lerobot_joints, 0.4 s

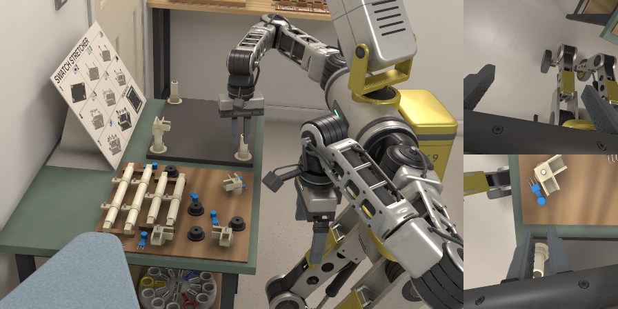R joints 95 69 -88 137 -81 90 -23, 293 -217 121, -4 7 -100, 100 4 -4, 17. L joints 101 85 -66 139 119 -111 60, 239 295 223, 0 0 -100, 0 -100 0, 110. Torso joints 348. Base. Camera 508 1121 920, -12 -84 -53, -99 11 5
{"right_j1.pos": 94.6, "right_j2.pos": 68.5, "right_j3.pos": -88.1, "right_j4.pos": 136.7, "right_j5.pos": -80.6, "right_j6.pos": 90.0, "right_j7.pos": -23.5, "right_grip.pos": 16, "left_j1.pos": 101.5, "left_j2.pos": 84.8, "left_j3.pos": -66.1, "left_j4.pos": 139.3, "left_j5.pos": 118.9, "left_j6.pos": -111.3, "left_j7.pos": 60.4, "left_grip.pos": 100, "t1.pos": 347.6, "forward.pos": 0.0, "left.pos": 0.0, "turn_left.pos": 0.0}

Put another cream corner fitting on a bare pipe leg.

{"right_j1.pos": 84.3, "right_j2.pos": 77.7, "right_j3.pos": -89.9, "right_j4.pos": 133.2, "right_j5.pos": -71.4, "right_j6.pos": 75.9, "right_j7.pos": -38.7, "right_grip.pos": 17, "left_j1.pos": 101.5, "left_j2.pos": 84.8, "left_j3.pos": -66.1, "left_j4.pos": 139.3, "left_j5.pos": 118.9, "left_j6.pos": -111.3, "left_j7.pos": 60.3, "left_grip.pos": 100, "t1.pos": 347.6, "forward.pos": 0.0, "left.pos": 0.0, "turn_left.pos": 0.0}
